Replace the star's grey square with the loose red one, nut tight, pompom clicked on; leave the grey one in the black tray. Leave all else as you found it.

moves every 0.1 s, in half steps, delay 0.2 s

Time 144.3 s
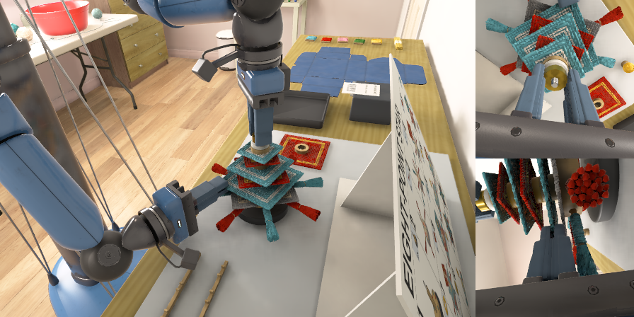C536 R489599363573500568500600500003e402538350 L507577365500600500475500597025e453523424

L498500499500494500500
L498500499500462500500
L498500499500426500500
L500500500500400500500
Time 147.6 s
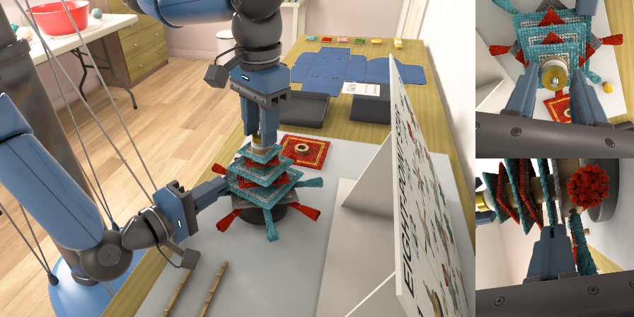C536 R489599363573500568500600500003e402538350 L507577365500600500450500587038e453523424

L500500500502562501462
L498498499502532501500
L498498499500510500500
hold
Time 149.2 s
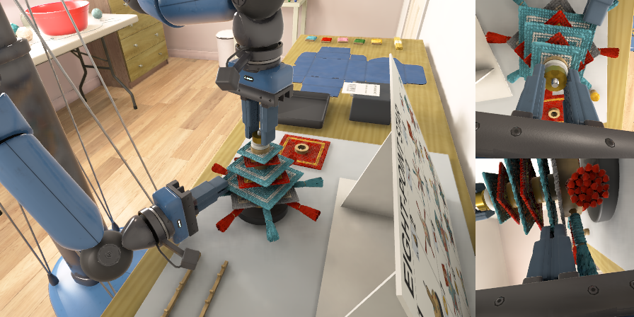C536 R489599363573500568500600500003e402538350 L507577365500600500418500557025e453523424

L500496500501388498500
L500496500500410500500
L500496500500438500500
L500496500500468500500
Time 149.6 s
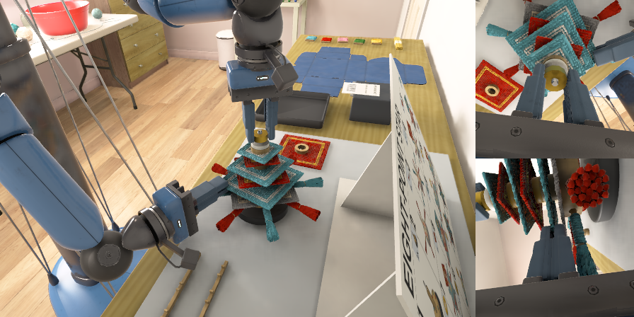C536 R489599363573500568500600500003e402538350 L507576365500600500401500483025e453523424

hold
hold
hold
L497506501
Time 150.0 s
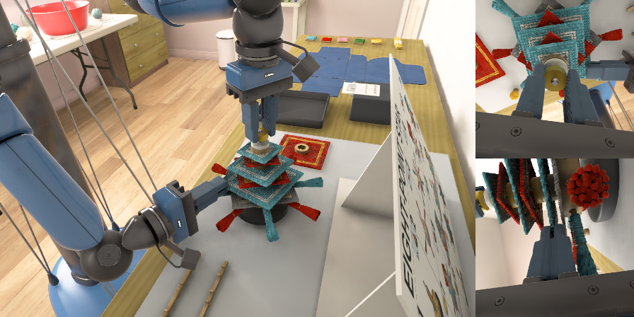C536 R489599363573500568500600500003e402538350 L507575365500600500415500447025e453523424

L497510501500500500513
L500506500
hold
hold
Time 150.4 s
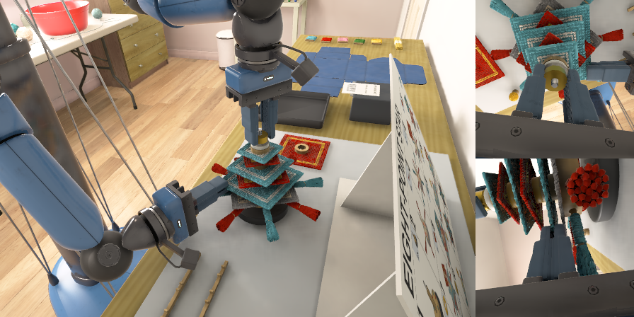C536 R489599363573500568500600500003e402538350 L506577365500600500415500447025e453523424

hold
hold
L500496500
L499474502498504499500
R500496500 L500454509496514498500
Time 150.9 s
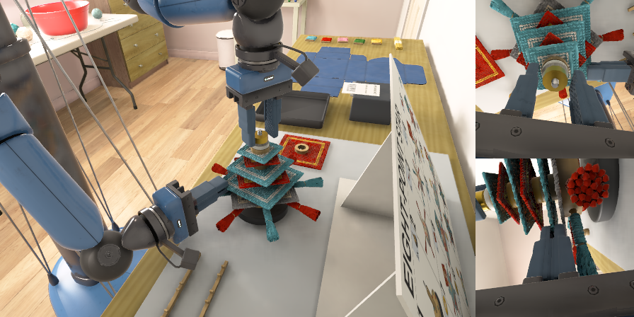C536 R489599363573500568500600500003e402538350 L507577365500600500415500447038e453523424

R500480500 L502460532491548500500
R500464500 L507478556485582499500
R500444500 L508492568480598495500
R500420500 L507500570477602492500
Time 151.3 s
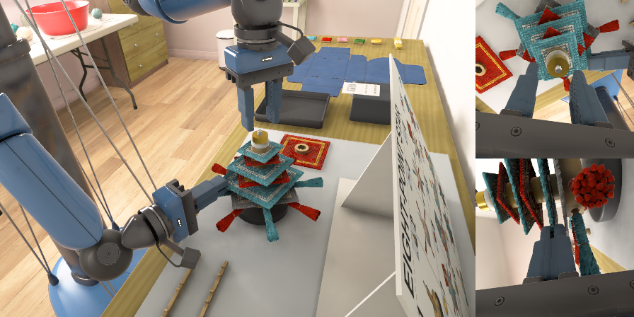C536 R489598362573501569499600500003e400538351 L507570368500600496407499462038e452525427

R496406500 L505502569477602487500
R493416501 L502502565477600483500
R502424501 L506506558478598476500
R506430501 L511512547478596472516
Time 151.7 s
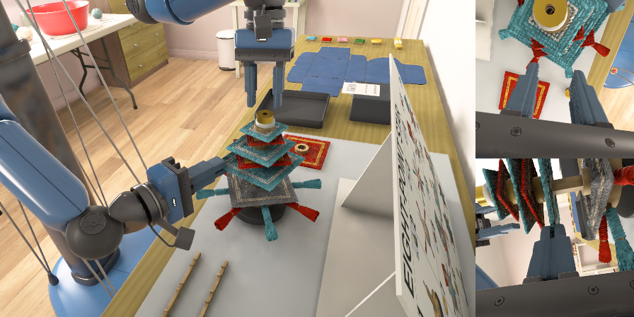C536 R489588362573503568497600498003e388540358 L509569381498598483404503528038e448532440

R495444482 L511516534478598467500
R478456457 L507518519476600462500
R464472436 L500518504476598458500
R455488426 L495518496477596456500
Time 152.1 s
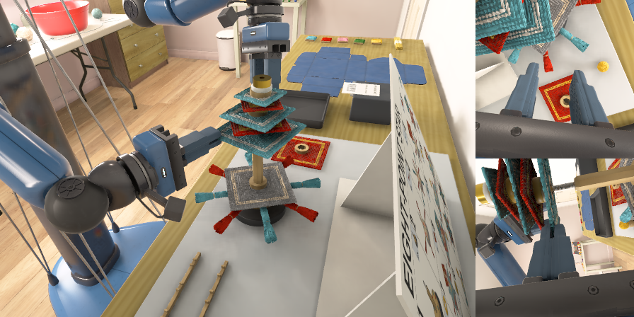C536 R488570361573501568499600499003e383540362 L511571393498594465459531586038e443535450

R452496420 L494520488476596453500
R455500421 L495522487477596451500
R457502422 L499524484475592446500
R457502422 L500524480473586441500
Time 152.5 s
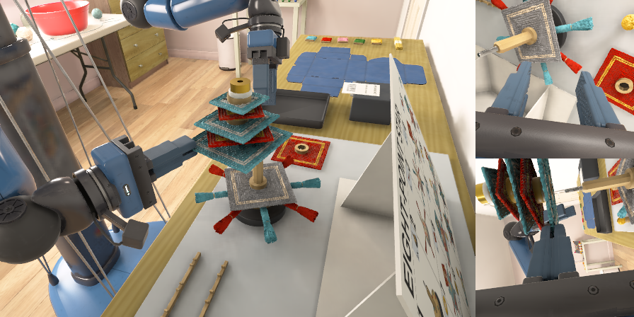C536 R479567345573500568500600500003e385540361 L510575393496586450538548579054e440537454

R460500426 L497526474472582438500
R462500431 L493528468474580439500
R468500445 L491532454478566448500
R479500461 L491536436484544464500
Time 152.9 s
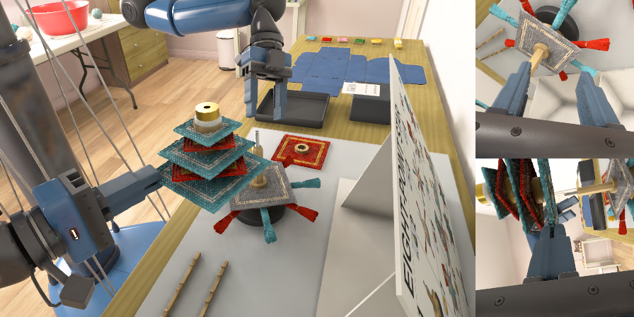C536 R470567330573500568500600500003e389540354 L510580389494578438589532533054e439537455

R489500477 L491534436492524481500
R495498491 L493526446
L497514465
R499498502501500498500 L497506488
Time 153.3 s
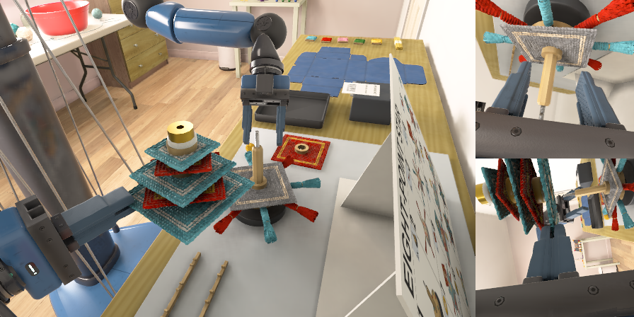C536 R464567319573500568500600500003e390539348 L508589376490571430599501487054e442536451

hold
hold
hold
R500500500
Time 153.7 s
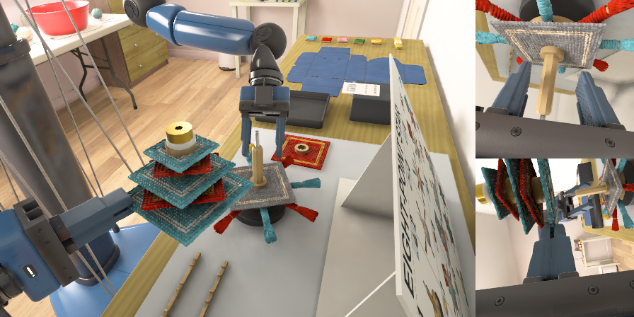C536 R464567319573500568500600500003e391539347 L507591371490571430599500487054e444535449

hold
R500502500
hold
hold
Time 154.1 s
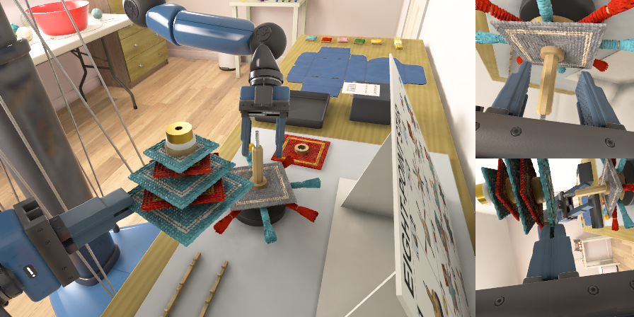C536 R464567319573500568500600500003e391539347 L507591371490571430599500487054e443535449

L498500499
L493514486
L489526473
L490528469
L492524470
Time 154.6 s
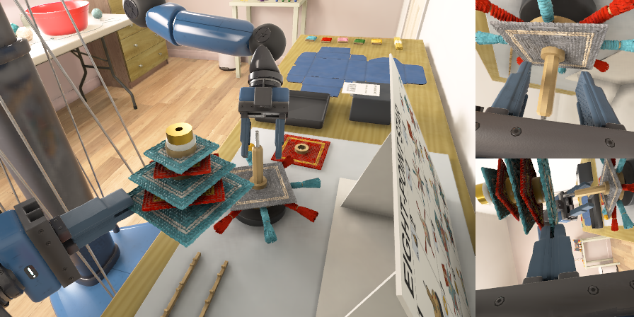C536 R464567319573500568500600500003e391539347 L507592370490571430599500487054e444535449

L494520475
L495512482
L498506490
hold
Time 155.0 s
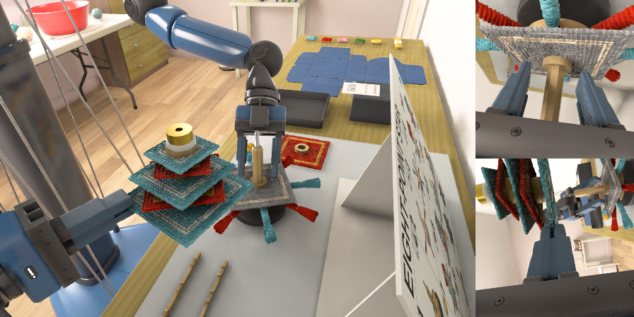C536 R464567319573500568500600500003e391539347 L505598364490571430599500487054e446534446

hold
L499498502500500500460
L499500502500500500460
L500500500500500500460
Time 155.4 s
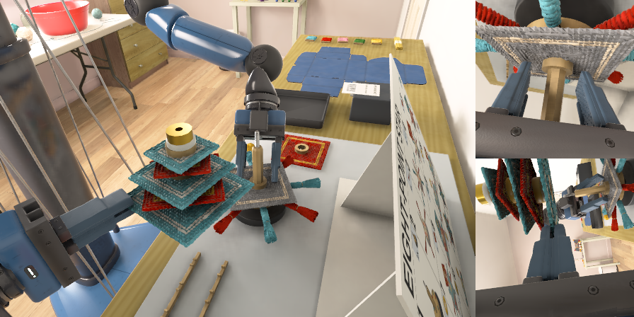C536 R464567319573500568500600500003e391539347 L505599362490571430599500487054e446534445

L500500500500500500460
L497500501500500500467
hold
hold
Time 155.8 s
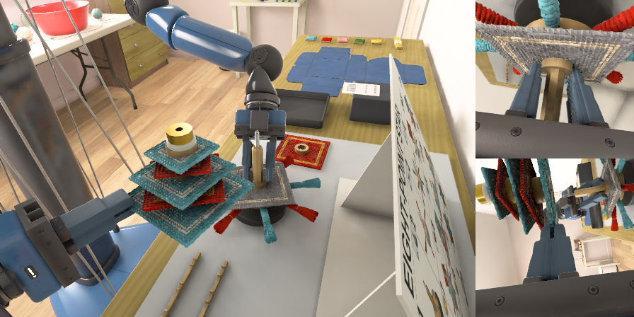C536 R464567319573500568500600500003e391539347 L505599362491571430599500487032e446533445

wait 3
L500478500
L500454500
L498430499
L498414499
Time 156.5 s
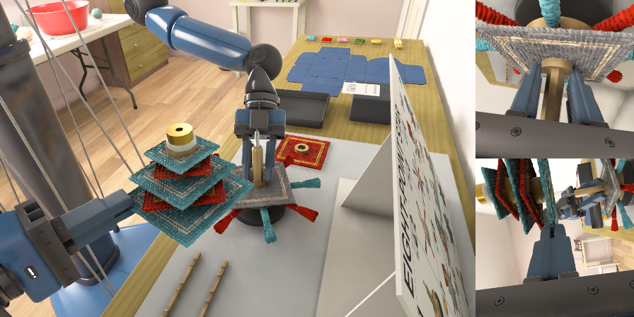C536 R464567319573500568500600500003e391539347 L505597362491571430599500487032e446534445

L500404500
L500400504
L506406520
L512420545
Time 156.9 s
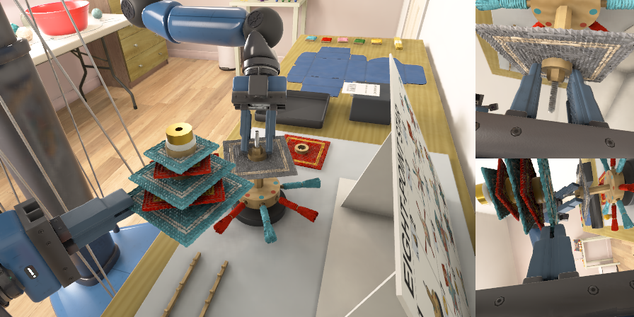C536 R464567319573500568500600500003e391539347 L505580362491571430599500487032e443535447

L524454584
L534488616500496500500
L539516629504484502500
L541534628506472501500
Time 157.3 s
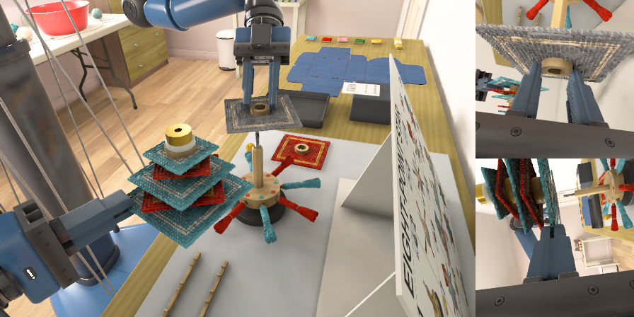C536 R464567319573500568500600500003e391539347 L507563369491571430599500487032e443536450

L542546626508462502500
L541552623509454500500
L541554623509450500500
L543554624506448501500
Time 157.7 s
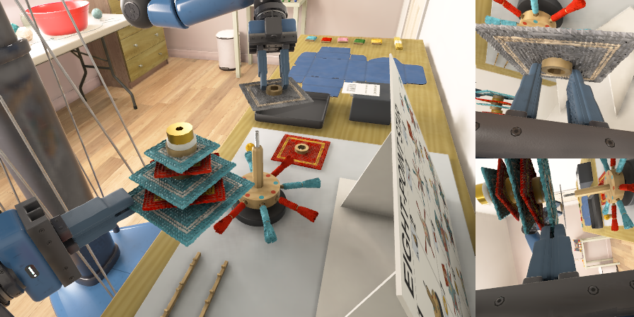C536 R464567319573500568500600500003e391539347 L517569401503573432600501506032e438538459

L545556625503448499500
L544556627502448496500
L544554627500448496500
L542554626498450495500
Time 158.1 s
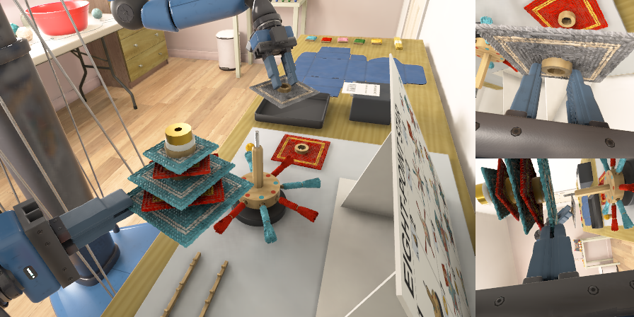C536 R464567319573500568500600500003e391539347 L524579424524576440592501538032e430539463

L539554623494452493500
L536558615494454493500
L525572583495466496500
L514580544499482497500
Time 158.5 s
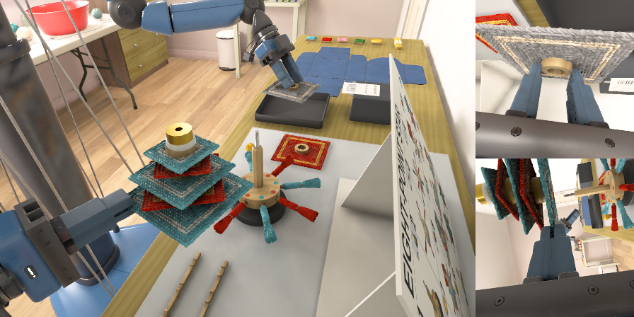C536 R464567319573500568500600500003e391539347 L535592455550573453569500573032e428540466

L505574518501492498500
L501556507
L497540501
L498526499
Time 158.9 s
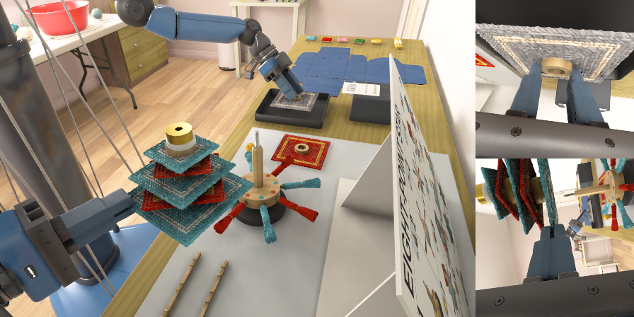C536 R464567319573500568500600500003e391539347 L539607466559570460556500583032e432539468

L500512500
hold
hold
hold
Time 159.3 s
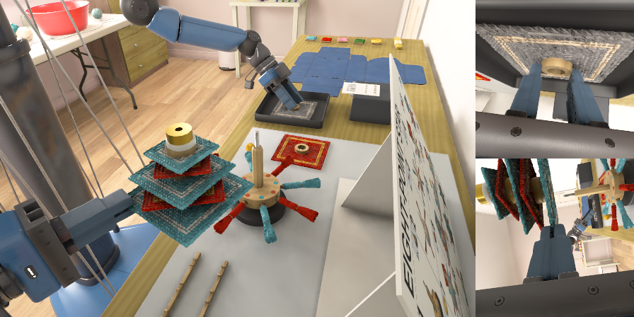C536 R464567319573500568500600500003e391539347 L539614466559571461556500583032e435539469

L498500499500500500522
hold
hold
hold
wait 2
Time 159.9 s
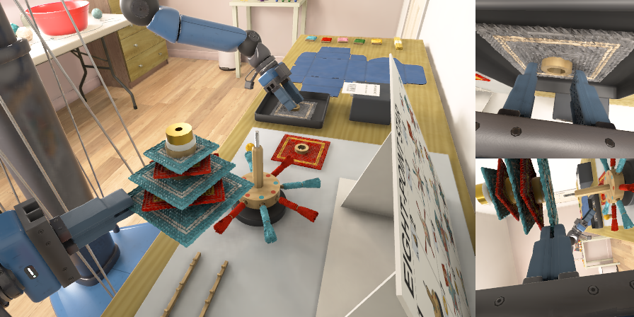C536 R464567319573500568500600500003e391539347 L539614466559571461556500583040e434539469

L496490503
L489470508
L481450498500502500500
L475434473500506500500
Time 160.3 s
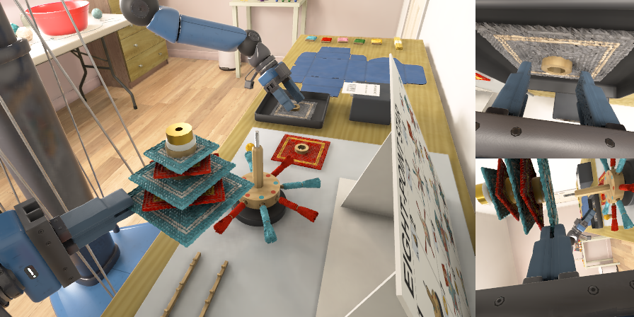C536 R464567319573500568500600500003e391539347 L538613467559571461556500583054e434539469

L473440441500508500500
L477462407500512500500
L481478387499514502500
L483484381500516500500
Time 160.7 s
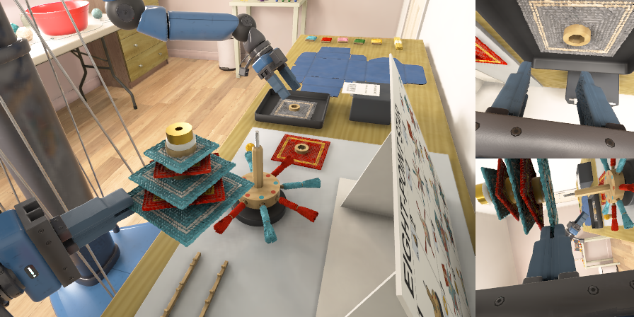C536 R464567319573500568500600500003e391539347 L533601461557571459559499581054e424540465

L483484381498516499500
L482486383498516499500
L487500397498512499500
L496524416498510499500
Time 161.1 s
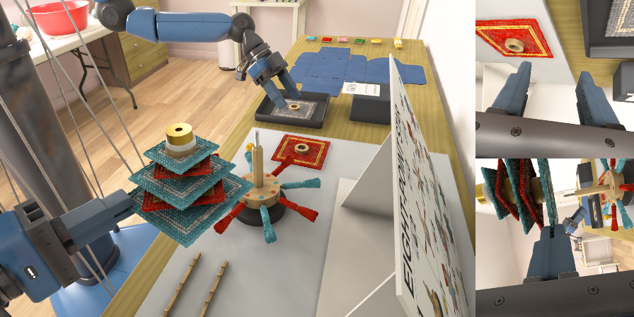C536 R464567319573500568500600500003e391539347 L529597435552571453567500574054e420540464

L503540442
L509542471
L508530488
L504514497
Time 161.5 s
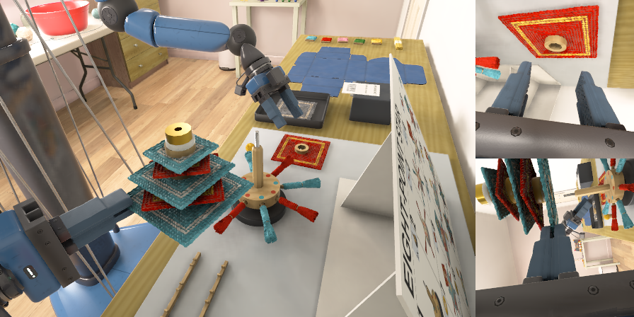C536 R464567319573500568500600500003e391539347 L528599418549571449572500569054e423540462

L500502500500502500500
hold
hold
L511514492
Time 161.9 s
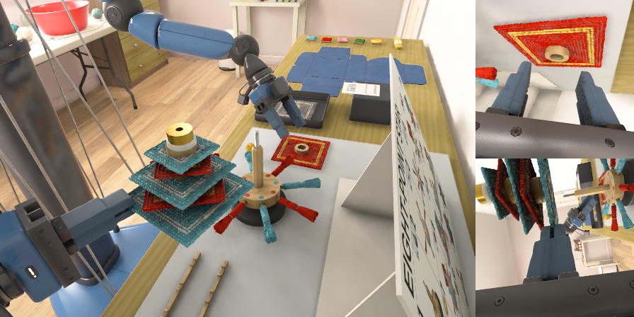C536 R464567319573500568500600500003e391539347 L529605415549571449573500569054e426540462

L521528483
L523530480
L520526481
L515520483
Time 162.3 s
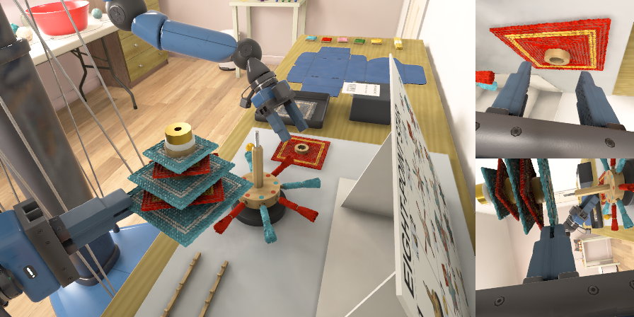C536 R464567319573500568500600500003e391539347 L530607414548571448573500568054e429539461

L510512487
L505506494
hold
hold
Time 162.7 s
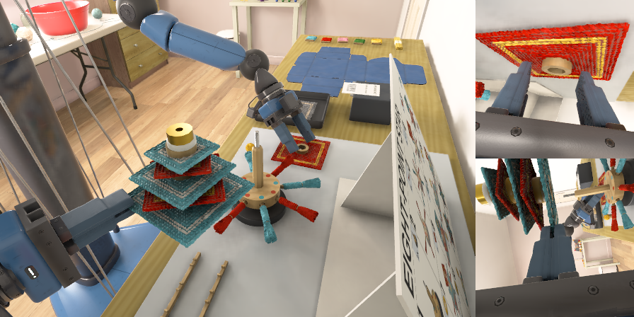C536 R464567319573500568500600500003e391539347 L535613409548571448573500568054e436538459

L500498500500500500460
L500500500500500500460
L500500500500500500460
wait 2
L499498502500500500460
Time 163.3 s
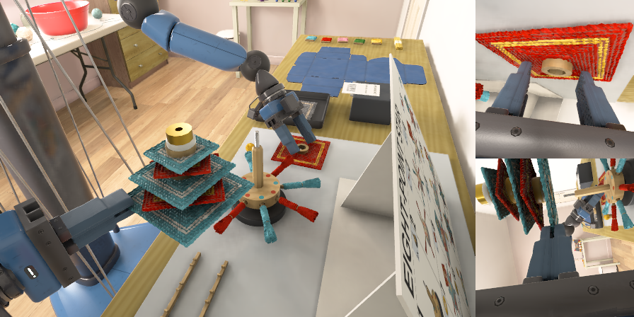C536 R464567319573500568500600500003e391539347 L535613409548571448573500568054e437538458

hold
hold
L500500500
hold
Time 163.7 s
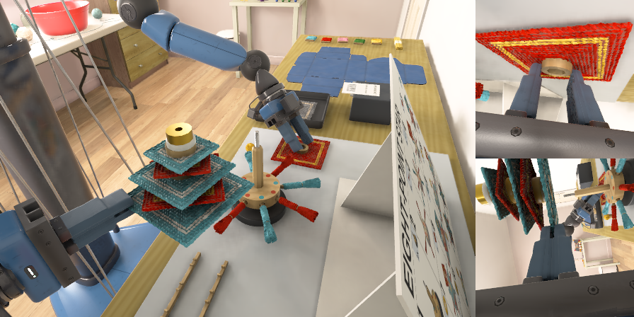C536 R464567319573500568500600500003e391539347 L535613409548571449573500568032e436538458

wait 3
L500476500
L498448499
L493420492502510501500
L487400481504524502500
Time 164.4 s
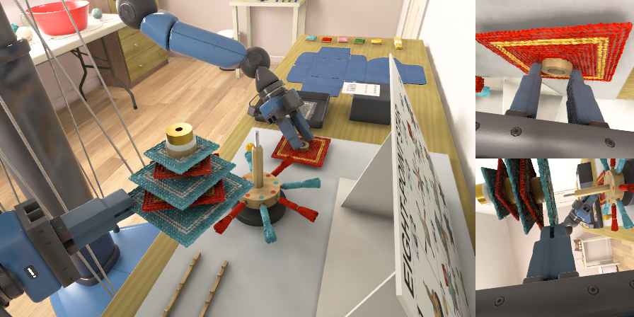C536 R464567319573500568500600500003e391539347 L535611409548571449573500569032e436538459

L474394461506548505500
L460400444508570506500
L453404436505582504500
L448408431498588504500
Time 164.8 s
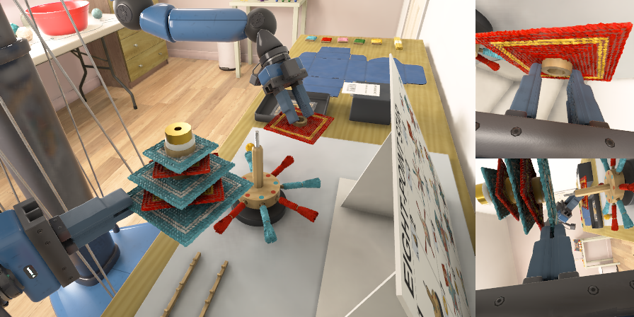C536 R464567319573500568500600500003e391539347 L531588403532574441588499547032e434539459

L446414423493582501500
L441424414488568501500
L435448403490546502500
L438470398496526500500
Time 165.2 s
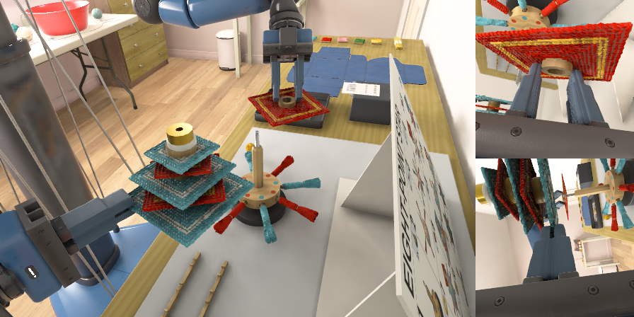C536 R464567319573500568500600500003e391539347 L521571390496574433600500495032e447535454

L446492408
L458510429497502501500
L473528459
L489540481
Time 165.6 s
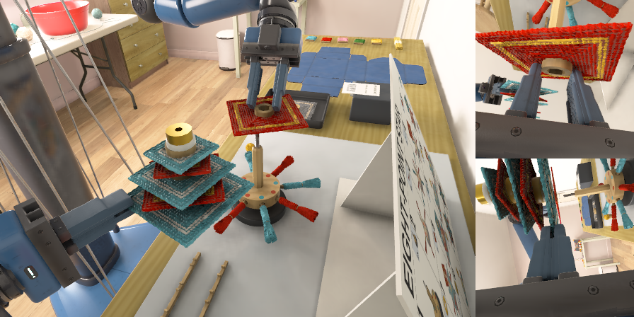C536 R464567319573500568500600500003e391539347 L507564367480571433596500472032e450532446

L496544494
L498538499
L500520500
L500504500
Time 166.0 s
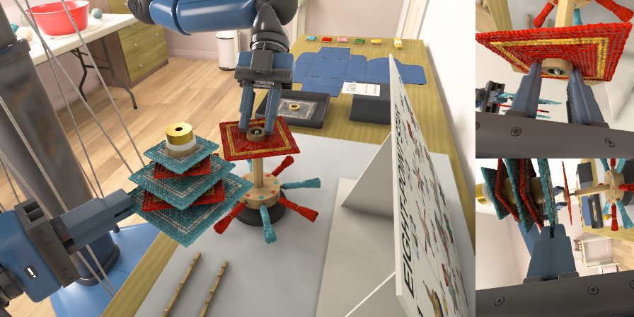C536 R464567319573500568500600500003e391539347 L504573363480571432596500472032e448533444

hold
hold
L500514500
L500528500
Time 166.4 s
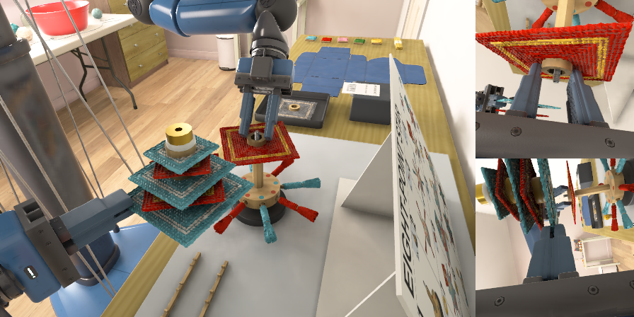C536 R464567319573500568500600500003e391539347 L504574363480571432596500472032e448533444

L500538500
L499550502
L499558502
L499562502
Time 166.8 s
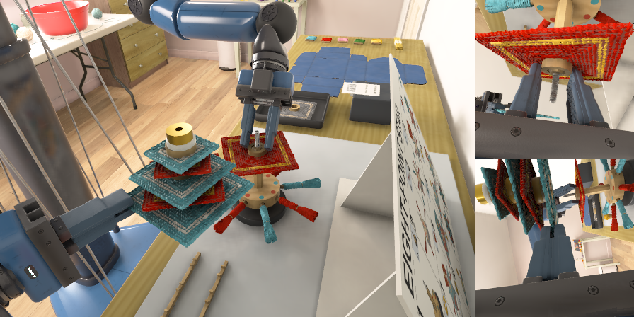C536 R464567319573500568500600500003e391539347 L505580362480570432596500472032e448533444

L499560502
L499550502
L499536502
L499524502
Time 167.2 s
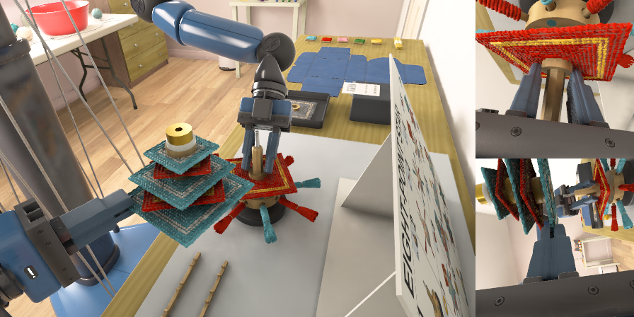C536 R464567319573500568500600500003e391539347 L505593362480570432596500472032e450532443

hold
L497502501
hold
hold
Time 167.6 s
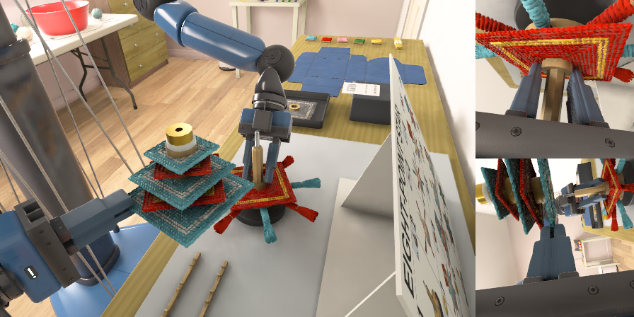C536 R464567319573500568500600500003e391539347 L505599362480571432596500472032e452531442

L499500502500500500521
hold
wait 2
L500498500
hold
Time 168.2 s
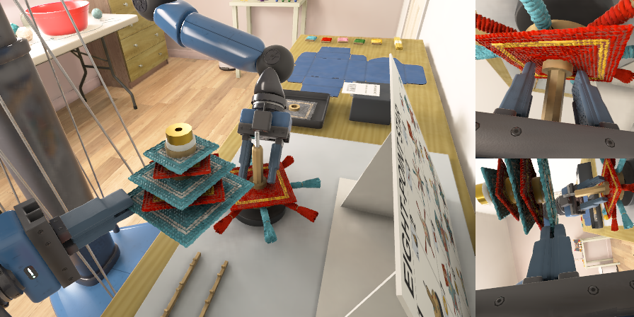C536 R464567319573500568500600500003e391539347 L504599363480571432596500472052e452531442

L504492511
L510482531
L515470552502490514500
L522456570504472537500
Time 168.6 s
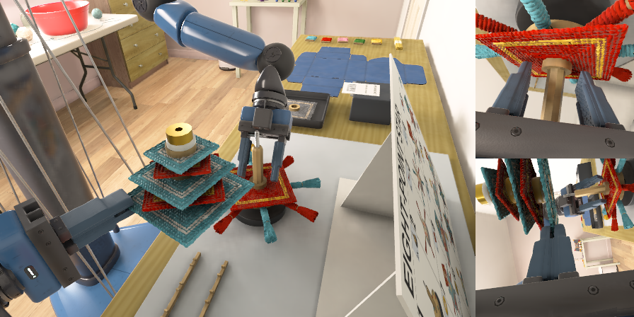C536 R464567319573500568500600500003e391539347 L505599364480571432596500472053e452531443

L523452568508454559540
L518458551509442575540
R503498504500498500500 L516464536508438581540
R508498511501496498500 L515468525509436584538
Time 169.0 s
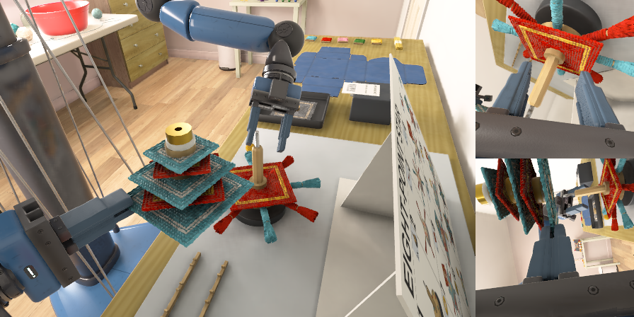C536 R464567319573500568500600500003e391539347 L509590377477567430596525492053e451532449

R514496518501492498500 L513470519509436584500
R518496524500488500500 L514472518509436584500
R523494531498486499500 L514474518510440587500
R529492538499484497500 L513474515509444588500
